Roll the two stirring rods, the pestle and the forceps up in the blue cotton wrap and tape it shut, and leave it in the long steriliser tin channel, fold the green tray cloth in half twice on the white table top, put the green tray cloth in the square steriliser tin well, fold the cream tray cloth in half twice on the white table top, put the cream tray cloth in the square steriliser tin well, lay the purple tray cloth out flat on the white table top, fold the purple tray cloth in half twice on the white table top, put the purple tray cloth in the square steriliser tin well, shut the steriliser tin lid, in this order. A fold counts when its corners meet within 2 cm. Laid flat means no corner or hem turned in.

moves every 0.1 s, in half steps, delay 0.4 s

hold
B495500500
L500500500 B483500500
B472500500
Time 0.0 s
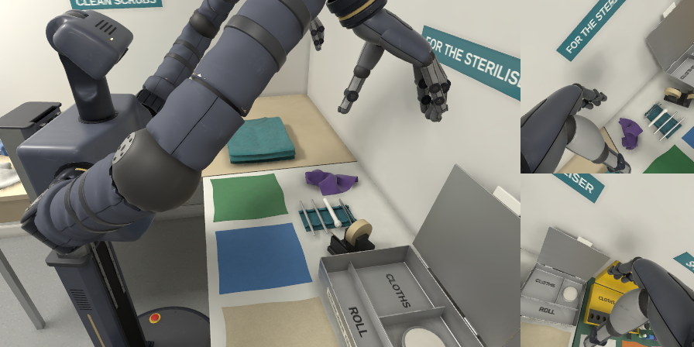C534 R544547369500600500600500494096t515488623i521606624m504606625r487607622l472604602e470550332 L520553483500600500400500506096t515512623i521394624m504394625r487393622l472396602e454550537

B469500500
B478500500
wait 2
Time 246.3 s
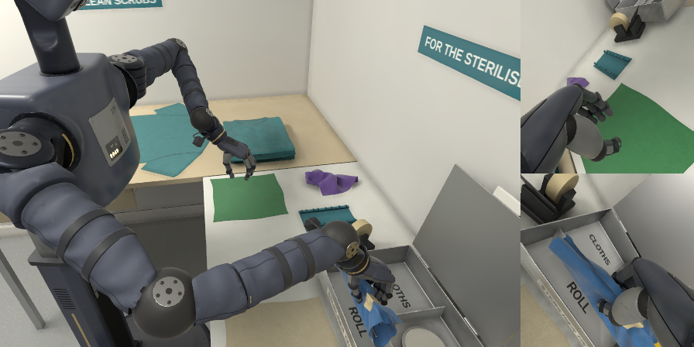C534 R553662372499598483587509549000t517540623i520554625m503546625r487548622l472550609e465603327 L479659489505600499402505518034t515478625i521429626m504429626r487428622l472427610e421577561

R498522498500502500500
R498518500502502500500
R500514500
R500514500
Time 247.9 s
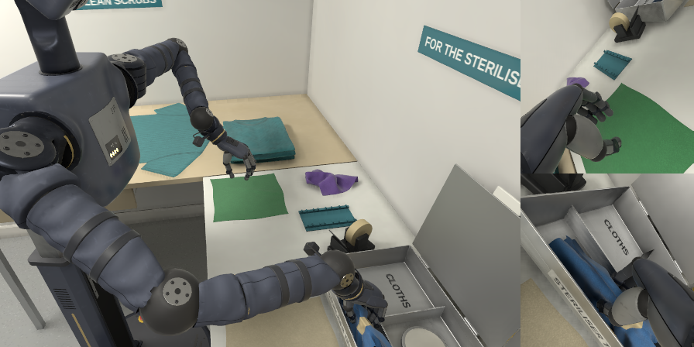C534 R553680372496599485588510547000t517540623i520554625m503546625r487548622l472550609e464610333 L479659489505600499402505518034t515478625i521429626m504429626r487428622l472427610e421577561

R500504500502502502500
R500504500
R500504500502502502500
R500506500
R500506500502502502500
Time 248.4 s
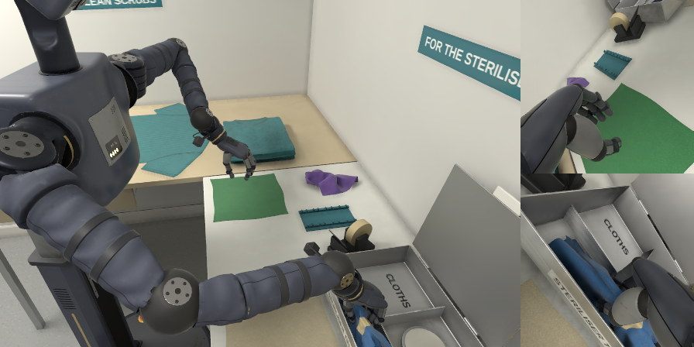C534 R553680372496599485588510546000t517540623i520554625m503546625r487548622l472550609e464610333 L479659489505600499402505518034t515478625i521429626m504429626r487428622l472427610e421577561

R498506498
R498506498
hold
hold
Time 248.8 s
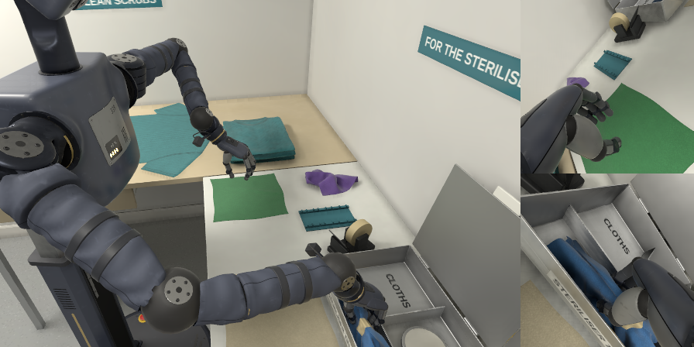C534 R553681372495599487588511545000t517540623i520554625m503546625r487548622l472550609e465610334 L479659489505600499402505518034t515478625i521429626m504429626r487428622l472427610e421577561

hold
hold
Rt500512496i500492497m501497498
Rt499506498i500497499m501502499r500504500l499505501
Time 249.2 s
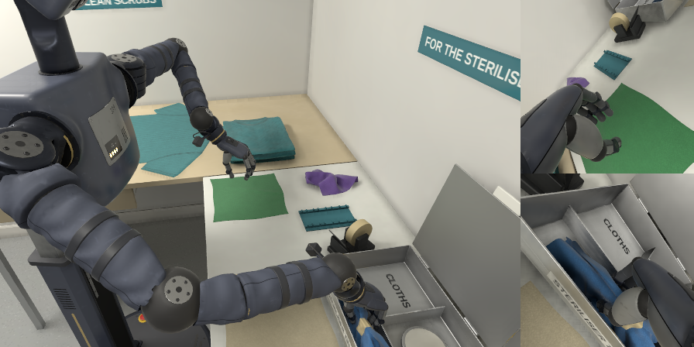C534 R553681372494599488589511545000t517540623i520554625m503546625r487548622l472550609e465610334 L479659489505600499402505518034t515478625i521429626m504429626r487428622l472427610e421577561

Rt498497500i500504500m500509500r500508500l499511501
Rt498493501i500507500m501512500r500511500l501509500
R498506498t498492501i500507500m500513500r500511500l500507499
Rt499493502i501506501m500513501r500507499l501505499
Ri500502501m500514502r500509500
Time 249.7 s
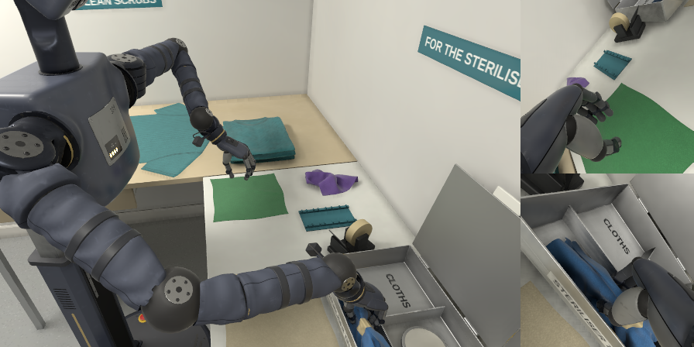C534 R553681372494599488589511545000t517540623i521554625m504548625r487550622l472552610e465610334 L479659489505600499402505518034t515478625i521429626m504429626r487428622l472427610e421577561

Rt500493501i500499500m500515503r500509501
Rt500494501m500516504r500510501
Rm500516504r500510502
Rm499516504
